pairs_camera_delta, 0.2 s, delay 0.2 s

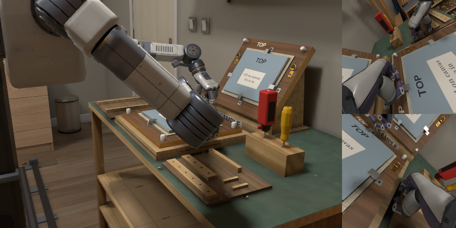R 108 97 1200, 0 95 31, 86 -16 49, 9, tips 18 30 106, 18 64 108, 7 43 74, -10 40 66, -22 39 59. L 135 -27 1418, -2 96 26, -64 -21 73, 0, tips 17 -35 106, 19 -54 108, 7 -44 72, -10 -41 63, -21 -39 58. Base. Camera 493, 0 -95 -30

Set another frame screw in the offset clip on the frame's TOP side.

R: position x=+1 y=+11 z=+0 rotation rx=-0.4 ry=+0.1 rz=+0.1 grip=+1 thumb thumb_x=-1 thumb_y=+0 thumb_z=+0 index index_x=+0 index_y=+0 index_z=+0 middle middle_x=+0 middle_y=+0 middle_z=+0 ring ring_x=+0 ring_y=+0 ring_z=+0 little little_x=+1 little_y=+0 little_z=+0 | L: position x=+11 y=+14 z=+24 rotation rx=+2.2 ry=+4.1 rz=+0.0 thumb thumb_x=+0 thumb_y=-1 thumb_z=-1 index index_x=+0 index_y=+2 index_z=-1 middle middle_x=+0 middle_y=+0 middle_z=+0 ring ring_x=+0 ring_y=+0 ring_z=+0 little little_x=+0 little_y=+0 little_z=+0
